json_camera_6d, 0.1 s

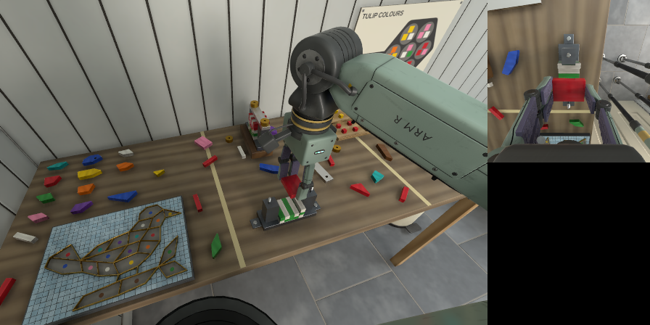R 107 40 464, 0 70 71, 30 68 -67, 49. Base. Camera 486, 0 -71 -71
{"arm": {"position": [0.107, 0.040, 0.464], "rotation": [0.953, -0.216, 0.212, 0.303, 0.677, -0.671], "gripper": 0.049}, "base": [0.000, 0.000, 0.000]}

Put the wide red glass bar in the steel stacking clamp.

{"arm": {"position": [0.107, 0.041, 0.466], "rotation": [0.954, -0.215, 0.210, 0.301, 0.677, -0.671], "gripper": 0.043}, "base": [0.000, 0.000, 0.000]}
